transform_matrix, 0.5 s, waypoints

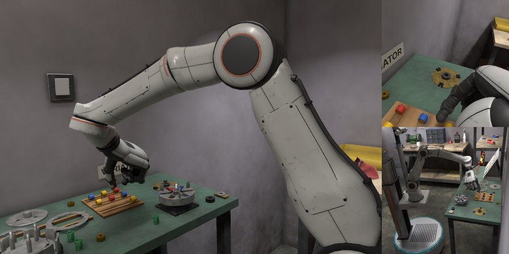R 706 -147 80, 41 -11 -91, -27 -96 -1, 7, tips 30 45 177, 30 87 177, 9 62 105, -14 56 94, -30 54 88. Camera 66 444 370, 53 -84 -14, -85 -53 -3
matrix: 0.872 -0.268 0.410 0.706 -0.246 -0.963 -0.107 -0.147 0.424 -0.008 -0.906 0.080; gripper: 0.007; thumb: 0.030 0.045 0.177; index: 0.030 0.087 0.177; middle: 0.009 0.062 0.105; ring: -0.014 0.056 0.094; little: -0.030 0.054 0.088

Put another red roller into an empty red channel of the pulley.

matrix: 0.865 -0.268 0.425 0.736 -0.246 -0.963 -0.108 -0.145 0.438 -0.011 -0.899 0.046; gripper: 0.008; middle: 0.008 0.061 0.106; little: -0.029 0.054 0.088
